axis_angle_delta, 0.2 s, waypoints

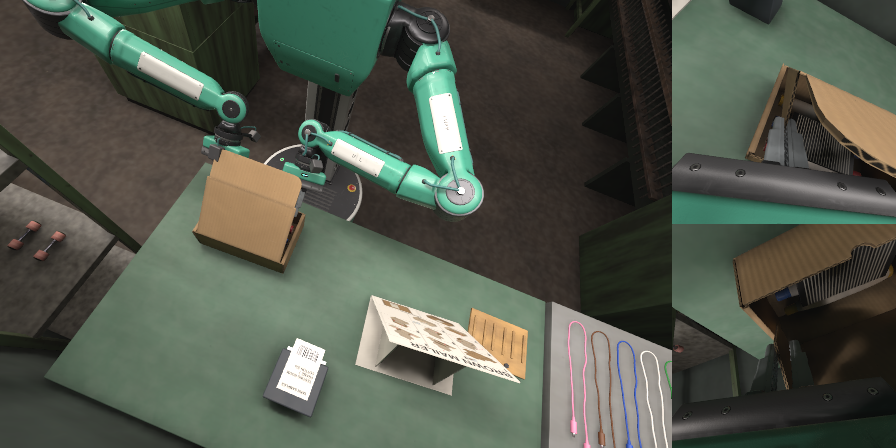R 516 -101 138, 65 5 -76, 11 98 15, 15. L 499 107 136, 74 6 -67, 22 -96 16, 2. Base. Camera 857 250 864, -46 -3 -89, -36 92 15

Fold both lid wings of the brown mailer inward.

right position: -1.5 -1.7 2.0; rotation: 0.33 0.93 -0.18 0.5; gripper: 1.5
left position: 0.0 0.0 0.0; rotation: 0.98 0.10 0.17 0.4; gripper: 0.0
base: 0.0 0.0 0.0
